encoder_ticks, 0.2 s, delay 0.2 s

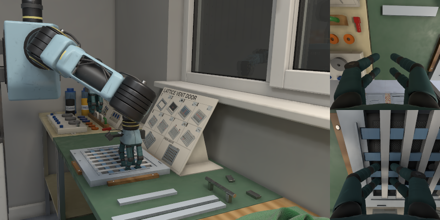R joints 54 48 -87 120 57 -82 -16, 342 -139 27, 0 0 -100, -1 100 0, 21, tips 19 -18 131, 19 19 131, -19 19 131, -19 -19 131. L joints 86 92 -100 125 -98 79 -57, 353 374 136, 0 0 -100, 0 -100 0, 21, tips 19 19 131, 19 -19 131, -19 -19 131, -19 19 131. Torso joints 687. Base. Camera -47 -1134 421, 46 87 -18, 89 -46 3
2661,2594,1057,3418,2693,1117,1863,21,19,-18,131,19,19,131,-19,19,131,-19,-19,131,3029,3099,914,3466,934,2947,1398,21,19,19,131,19,-19,131,-19,-19,131,-19,19,131,687,0,0,2048

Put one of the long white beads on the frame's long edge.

2683,2684,1090,3472,2744,1109,1816,30,19,-23,131,19,23,131,-19,24,131,-19,-23,131,3029,3099,915,3467,934,2947,1398,22,19,19,131,19,-19,131,-19,-19,131,-19,18,131,687,0,0,2048
